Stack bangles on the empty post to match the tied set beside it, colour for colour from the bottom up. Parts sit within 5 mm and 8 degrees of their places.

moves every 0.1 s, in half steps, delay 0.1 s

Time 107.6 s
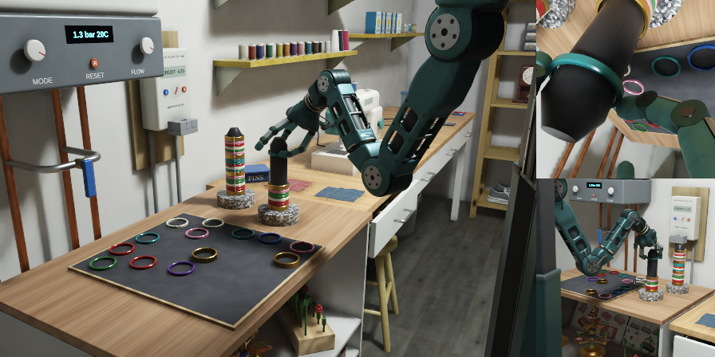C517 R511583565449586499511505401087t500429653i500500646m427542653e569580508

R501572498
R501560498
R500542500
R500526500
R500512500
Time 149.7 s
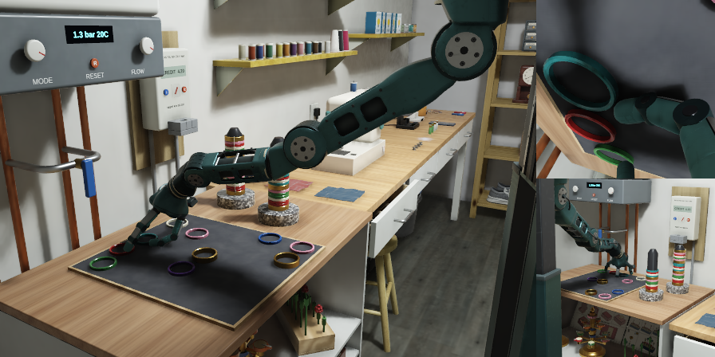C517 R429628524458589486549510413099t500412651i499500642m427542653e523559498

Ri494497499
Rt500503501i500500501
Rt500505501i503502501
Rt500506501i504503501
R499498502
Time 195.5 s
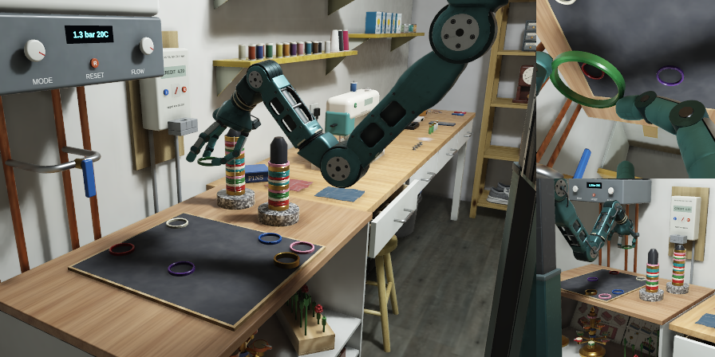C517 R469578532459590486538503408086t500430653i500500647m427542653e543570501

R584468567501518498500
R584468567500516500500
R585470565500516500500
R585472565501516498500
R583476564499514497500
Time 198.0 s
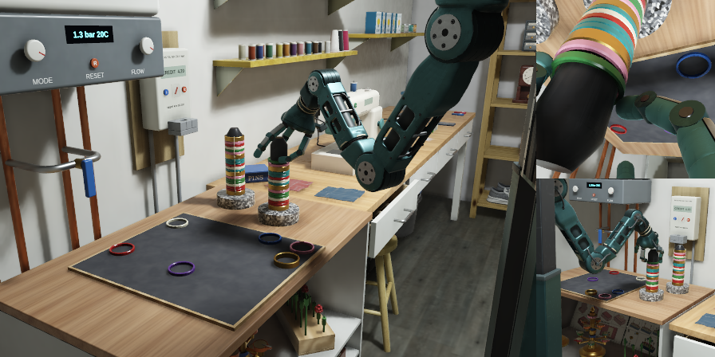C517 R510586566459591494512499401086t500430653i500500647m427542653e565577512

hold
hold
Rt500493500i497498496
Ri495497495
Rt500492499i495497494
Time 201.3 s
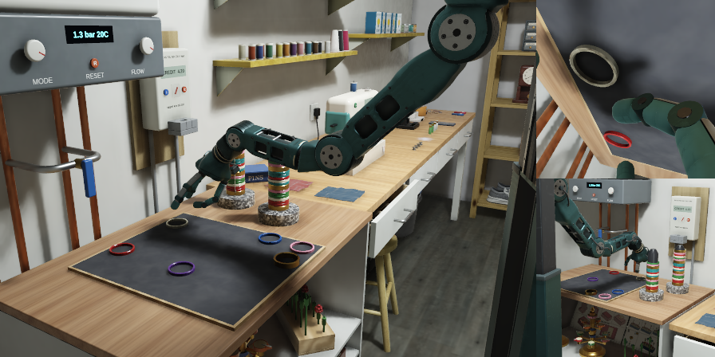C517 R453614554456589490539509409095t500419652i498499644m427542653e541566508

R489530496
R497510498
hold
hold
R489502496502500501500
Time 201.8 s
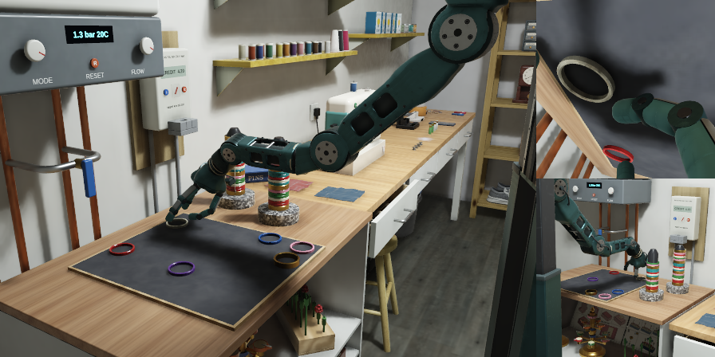C517 R450622553456589491537509408095t500419652i498499644m427542653e538564508

R477506488
R469514486
R471526487
R479528492
R493522496
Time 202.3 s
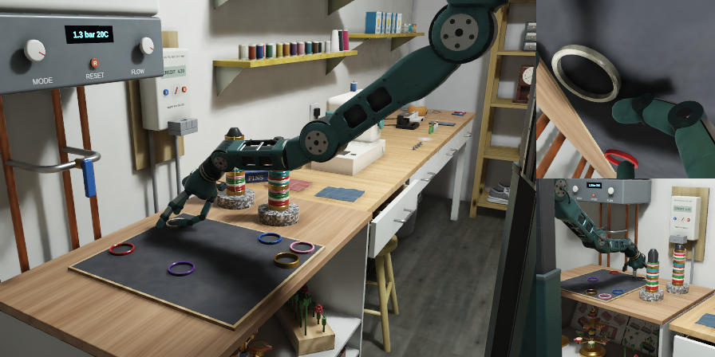C517 R444626550456589492537510408095t500419652i498499644m427542653e533558508

R500512500
hold
hold
hold
Rt500511501
Rt500513501
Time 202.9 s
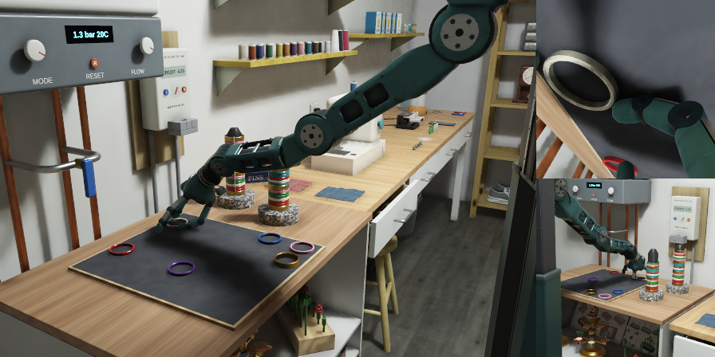C517 R443628550456589492537510408095t500420652i498499644m427542653e530555509

Rt500513500
Rt500512499
Rt500515499i500500499
Rt500517499i498499498
Rt500519501i497498497
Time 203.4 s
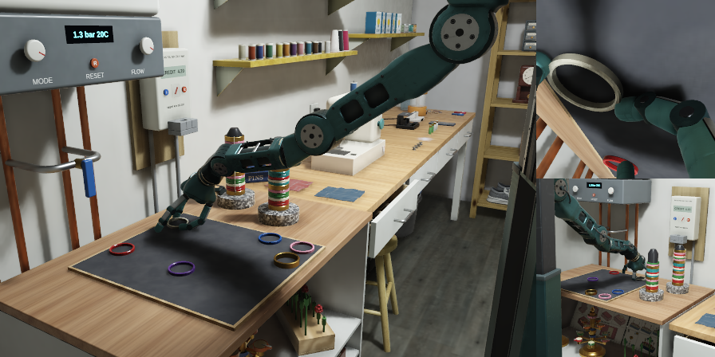C517 R443628550456589492537510408087t500429651i500500645m427542653e530555509

Rt500520503i494497495
Rt500515504i492495494
hold
hold
hold
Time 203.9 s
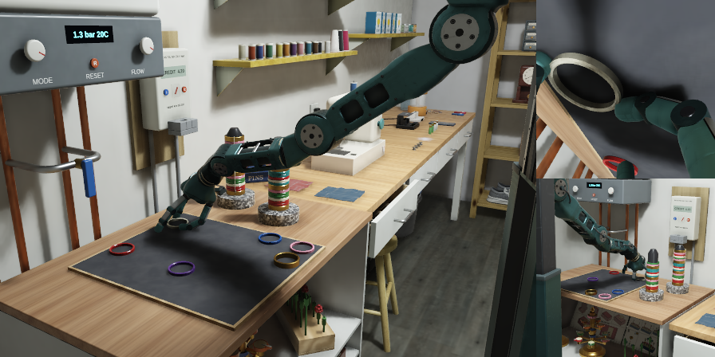C517 R443628550456589492537510408087t500429652i499500645m427542653e530555509

R500498500
R500490500
R502470501
R505450503
R516428508497502498500
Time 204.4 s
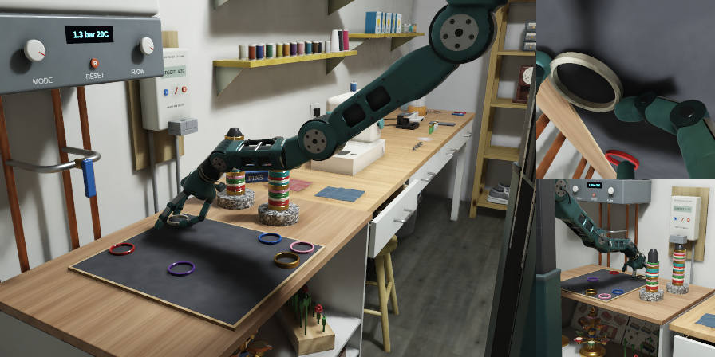C517 R444624550456589492537510408087t500429652i500500645m427542653e532557508

R531412511493500496500
R545406515493500496500
R556412520493500496500
R563414524495500497500
R567418524497502498500
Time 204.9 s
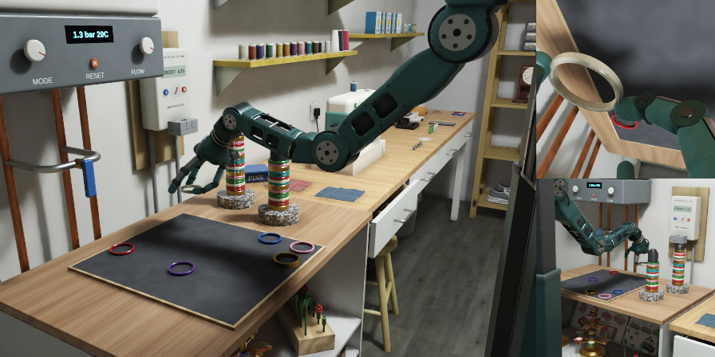C517 R455601554458590488536504407087t500429652i500500645m427542653e539564509

R571422522
R573424523498504499500
R577428523498506499500
R583432522498508499500
R584436520498510499500
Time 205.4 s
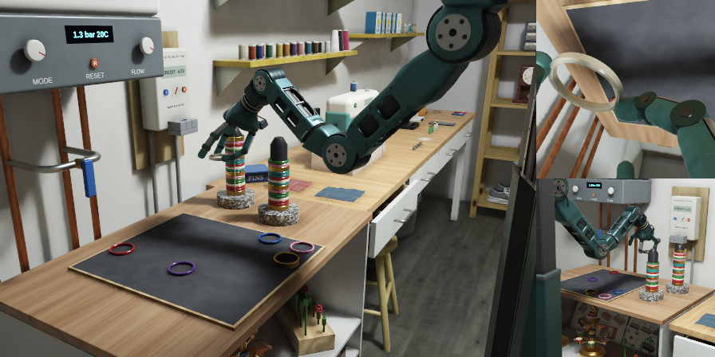C517 R475581559458590489533503406087t500429652i500500645m427542653e546567513

R587440518499512497500
R593446516499516497500
R597454517498518499500
R599468518500518500500
R596482516500518500500
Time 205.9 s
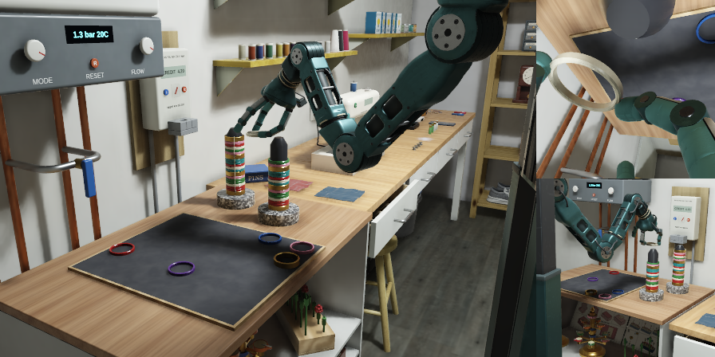C517 R499567564457590494520503402087t500429652i500500645m427542653e553568519

R573504511498514499500
R546518509498508499500
R520518505
R505506503
hold
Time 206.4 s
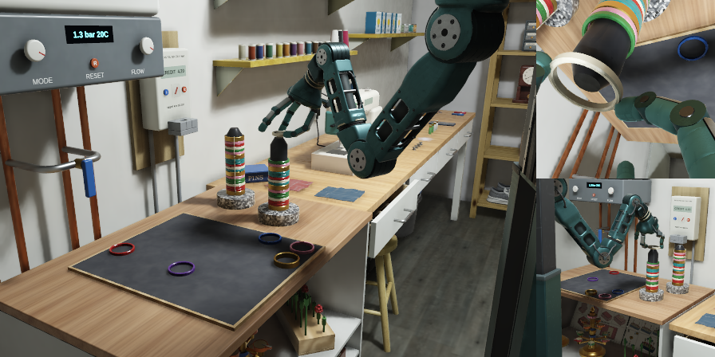C517 R513568566456590498512503401087t500429652i500500645m427542653e561572519

hold
R492506498504500498500
R484512495508500498500
R486522496
R491526499504500500500
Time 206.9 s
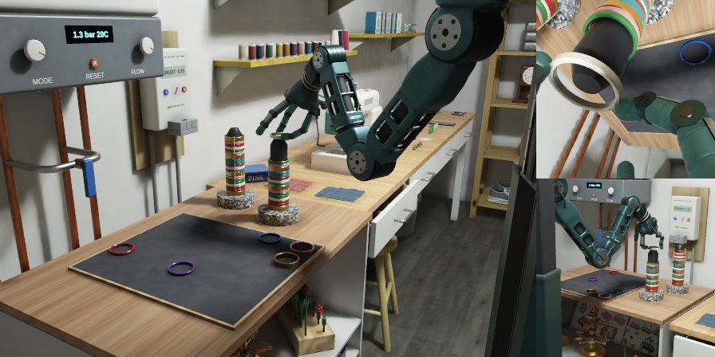C517 R511570566458591501512506401087t500429652i500500645m427542653e561572518

R497532501
R500538500
R500544500
R500548500
R500540500
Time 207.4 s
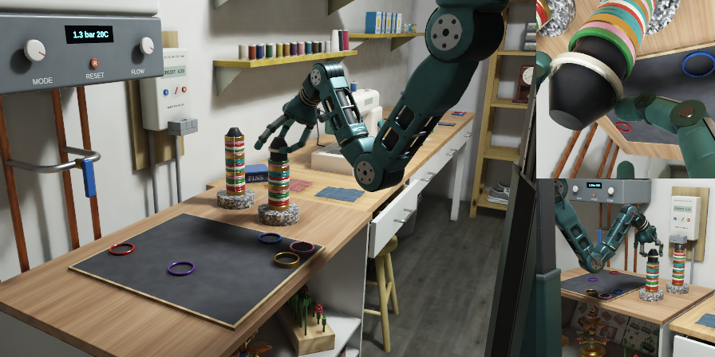C517 R511580566458591501512507401087t500429652i500500645m427542653e564577512

R501526498
R500512500
hold
R500500500
hold
Rt500494500i498499498
Ri496498497
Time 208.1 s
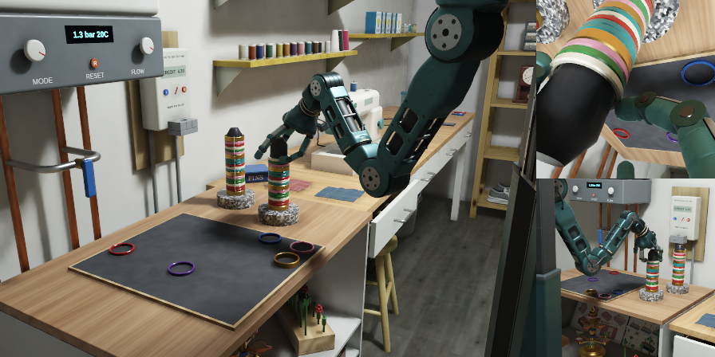C517 R511585566457590502512507401087t500429652i500500645m427542653e567579508

Ri495497496
Rt500494500i495497497
Rt500494499i496498498
Rt500494499i498499500
Ri501500501
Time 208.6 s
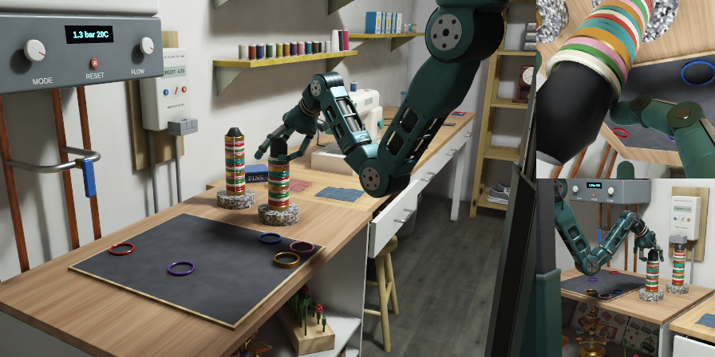C517 R511585565457590502512507401096t500420652i496497642m427542653e567579508

Rt500499500i503502503
Ri505503503
Ri506504503
Ri506504502
Ri504502500
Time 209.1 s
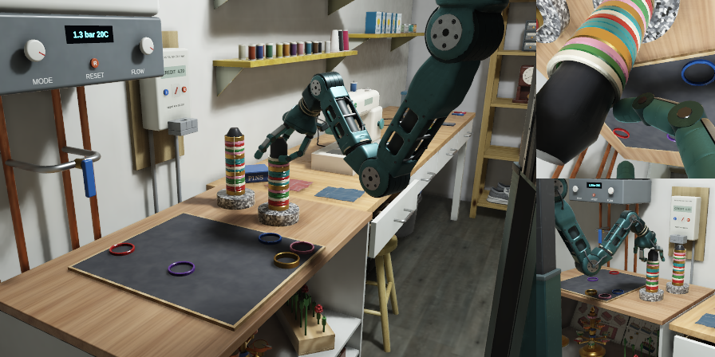C517 R511585565457590502512507401095t500417652i499500645m427542653e566579508

Ri499499499
R503500499t500501500i496498498
R518496501t500502500
R527490502500498500500i497498499
R505480496500492500500
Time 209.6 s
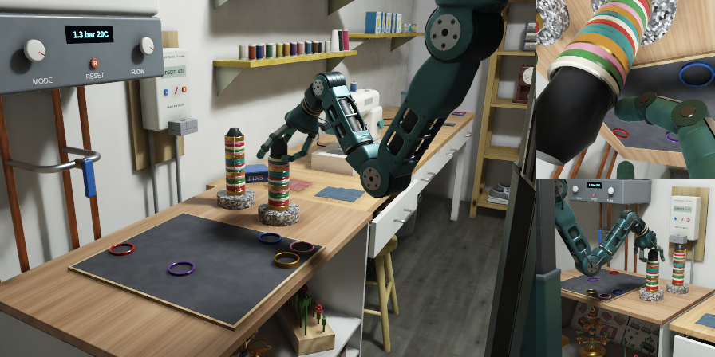C517 R513585566457590502512507401094t500419652i499500644m427542653e567579508

R470474484501486503500
R431480470501482503500
R406490462502482501500
R396498456502482501500
R398502453501482503500
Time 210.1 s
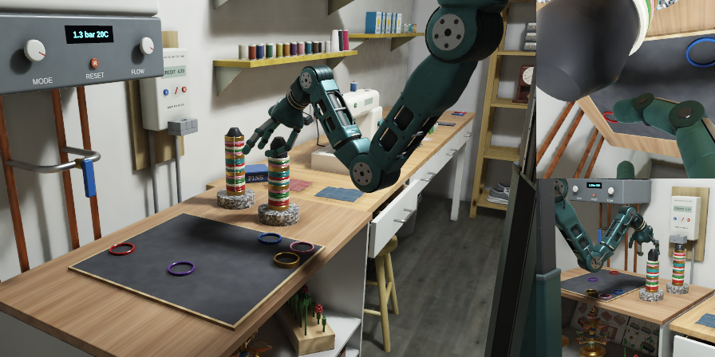C517 R499580559457590497525508404095t500419652i498499644m427542653e561577510

R403508451501482503500
R404510450501484503500
R407514444501484503500
R408518440500484500500
R411522439500484500500
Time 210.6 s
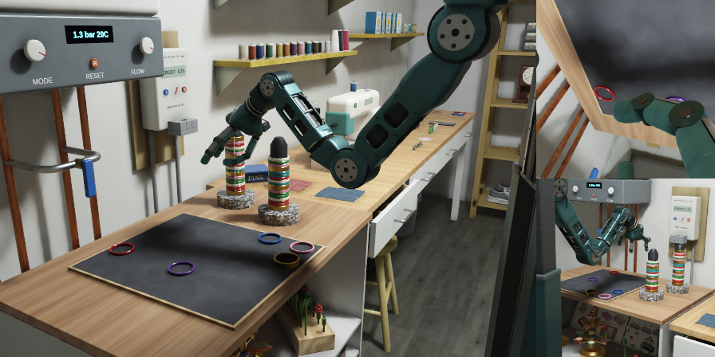C517 R475582547456589490539509408095t500419652i498499644m427542653e550573506

R413522439501486503500
R416524438501486503500
R414526437500486500500
R412528440500488500500
R411528442499488502500
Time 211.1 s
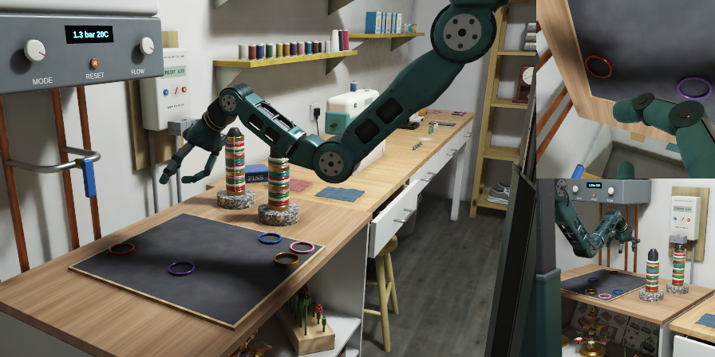C517 R449590528459590484553509415095t500419652i498499644m427542653e538567500

R411530446501490503500
R414530453501492503500
R431532463500494500500
R452530476500496500500
R476518490
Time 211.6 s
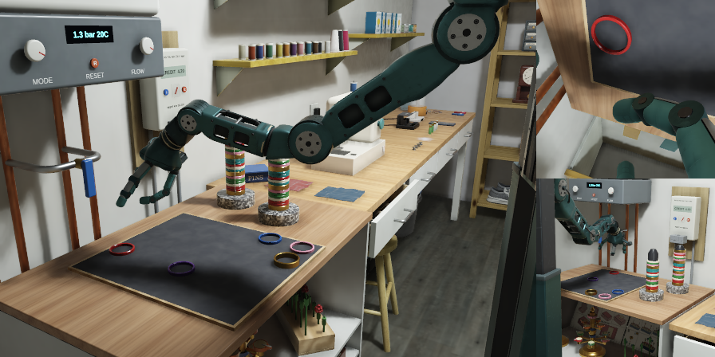C517 R427598515461590480559508420095t500419652i498499644m427542653e525556495

hold
hold
hold
hold
hold
R500504500
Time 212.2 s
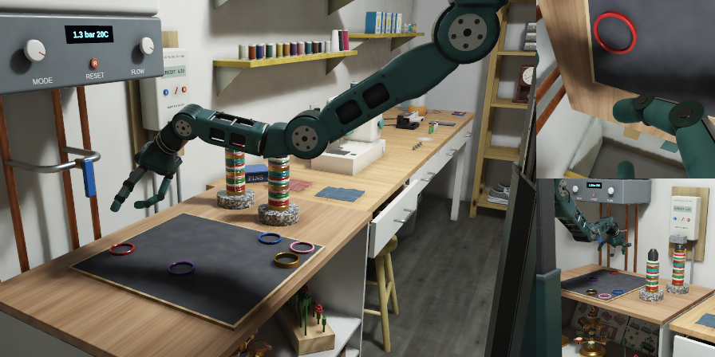C517 R425600515460590480560509420095t500419652i498499644m427542653e523553495

R500516500e502518501
R500532500e500536500
R500546500e500546500
R499552502e502546501
R500556500e502546501
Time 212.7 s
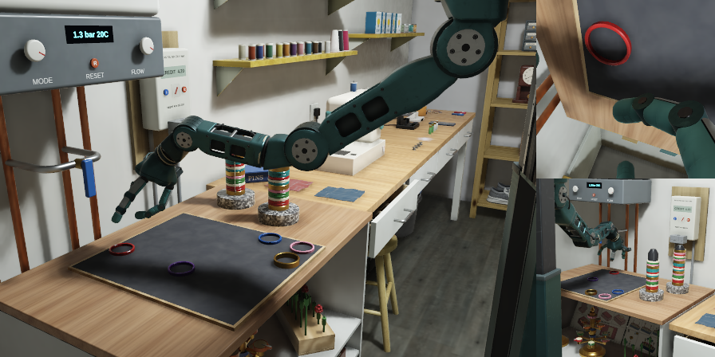C517 R425608515460590480560509420095t500419652i498499644m427542653e523559495

R500550500e502544501
R500544500e500544500
R500540500e500544500
R500536500e500544500
R500522500e500536500
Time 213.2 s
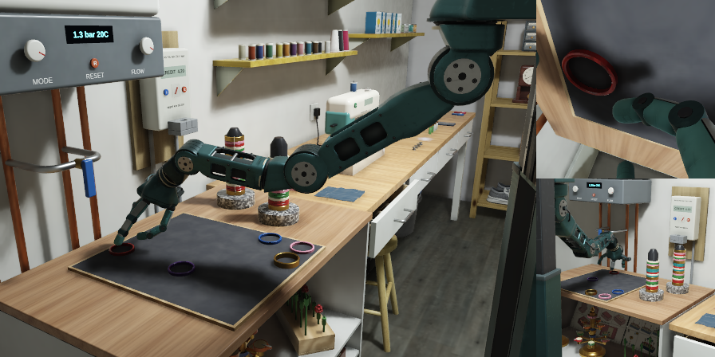C517 R425620515460590480559509420095t500419652i498499644m427542653e523571495

Re500516500
hold
hold
hold
hold
R489502491
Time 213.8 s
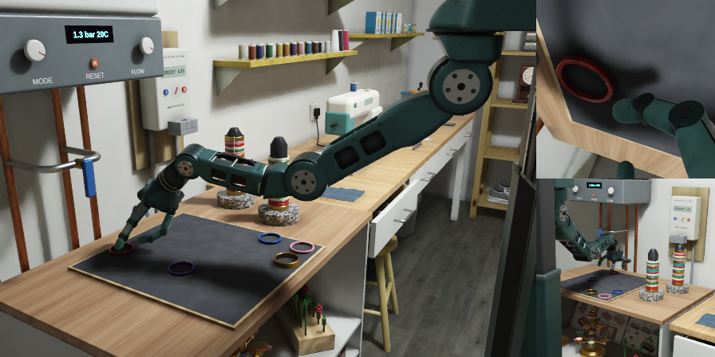C517 R425622515460590480559509420095t500419652i498499644m427542653e523576495

R480506483
R473516479501500503500
R473526479
R483528485
R492522493
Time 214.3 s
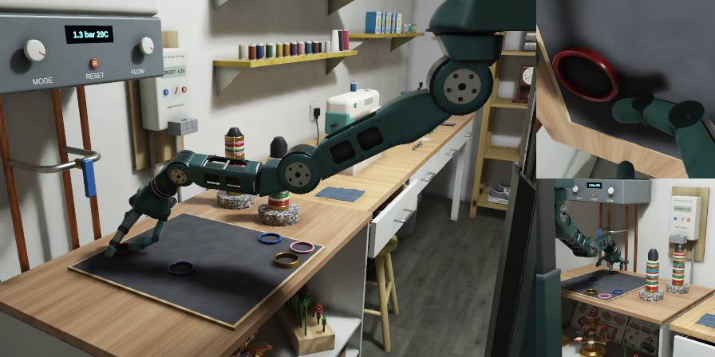C517 R420626511459589480559510420095t500419652i498499644m427542653e519570493

R498514499
hold
hold
hold
hold
Ri501501500
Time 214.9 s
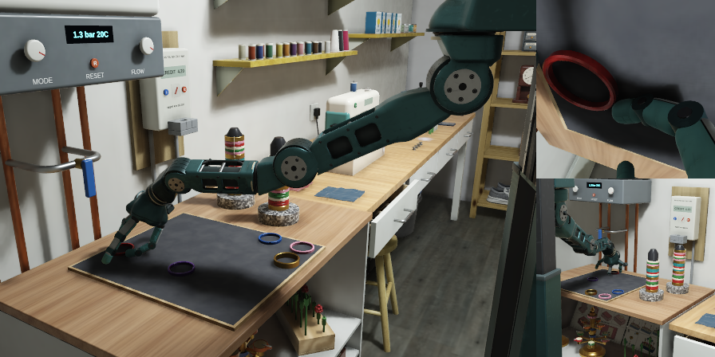C517 R419628510459589481559510420095t500419652i497499644m427542653e517568493

R502502501
Ri502501501
hold
Ri503502503
Ri504502503
Rt500512501i503502502
Rt500514501
Rt500513500i502501502
Rt500512500
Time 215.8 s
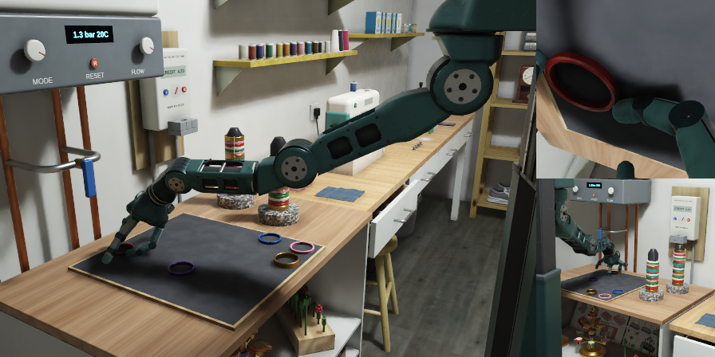C517 R419628510459589481559510420090t500427652i498499644m427542653e517568493

Rt500515500
Rt500518500i500500501
Rt500520501i499499499
Rt500521503i497498498
Rt500518504i495497496
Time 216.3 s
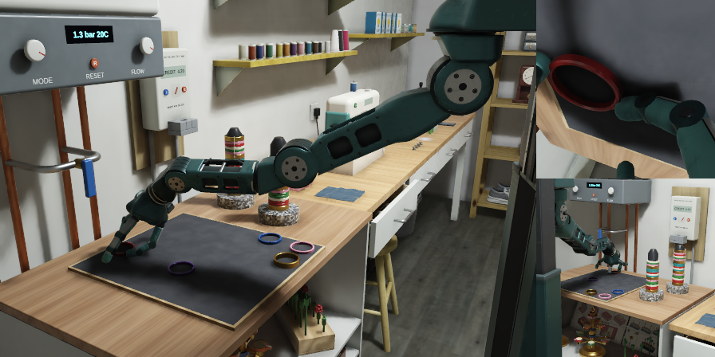C517 R419628510459589481559510420086t500430651i500500646m427542653e517568493

hold
hold
hold
hold
R501502498
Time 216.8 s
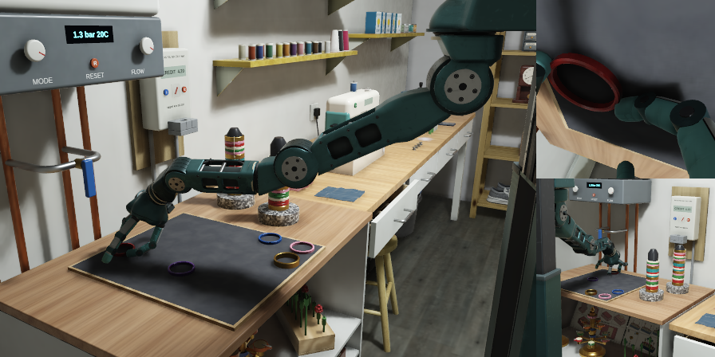C517 R419628510459589481559510420087t500429653i499500645m427542653e517568493

R501490498e500482500
R500472500e497462501
R500454500e500454500
R502446501e502458501
R500444500e502458501
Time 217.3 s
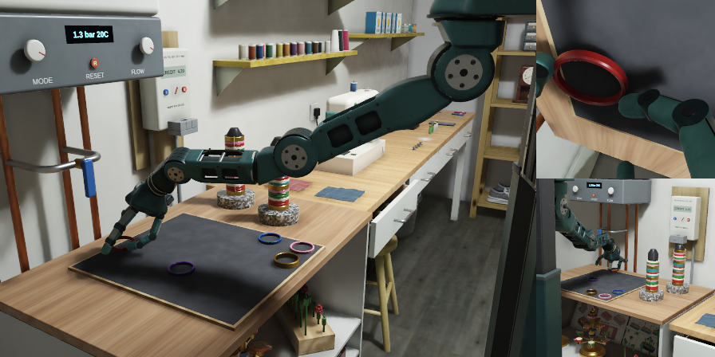C517 R420621510459589481559510420087t500432654i503502648m427542653e517562493

R500452500e500458500
R500456500e500458500
R500456500e500456500
R500462500e497452501
R500476500e496456500
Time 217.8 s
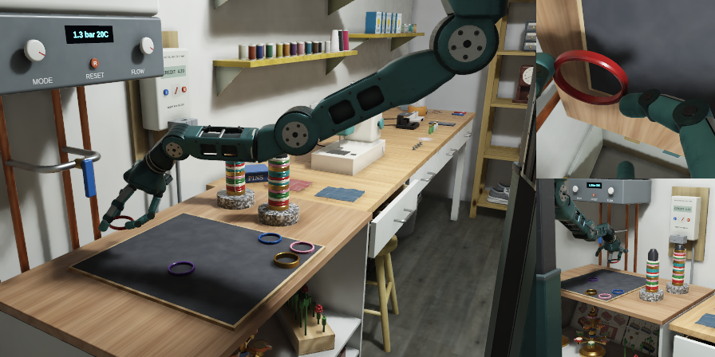C517 R419608510459589481559510420087t500432654i503502648m427542653e518550493

R500490500
hold
hold
hold
hold
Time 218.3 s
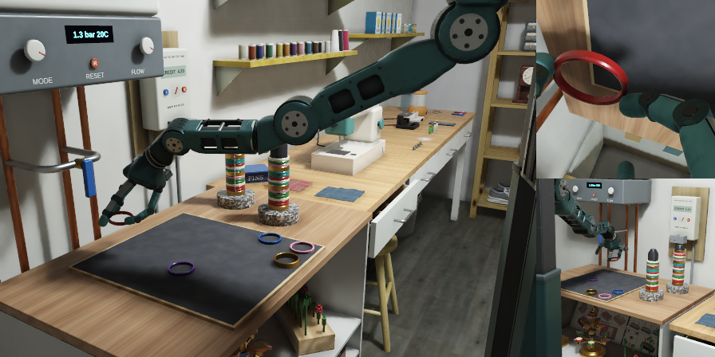C517 R419606510459589481559510420087t500432654i503502648m427542653e517545493

R515486509500502500500
R534472521498506499500
R558462535498510496500
R575456543496512495500
R585454549494514494500
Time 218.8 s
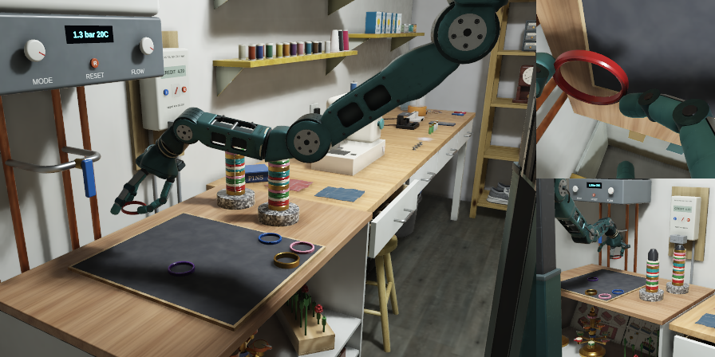C517 R428600515459589482555508417087t500432654i503502648m427542653e524554494

R588454551494514494500
R587454553494514494500
R587454553496514495500
R587454553499514497500
R590456552499514497500
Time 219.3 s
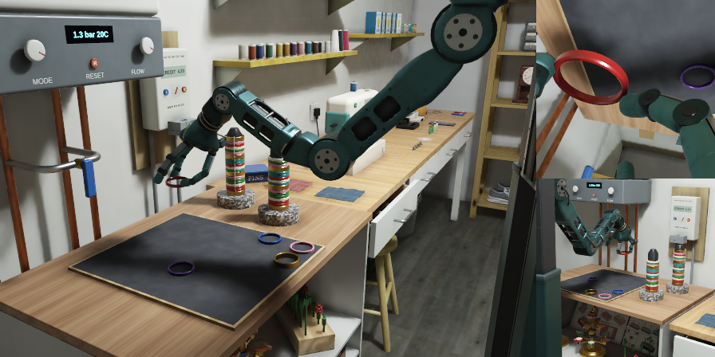C517 R452588529460590484544503410087t500432654i503502648m427542653e536566499

R590458552498514499500
R589458554500514500500
R588458555501514498500
R588458555499514497500
R588460555499514497500
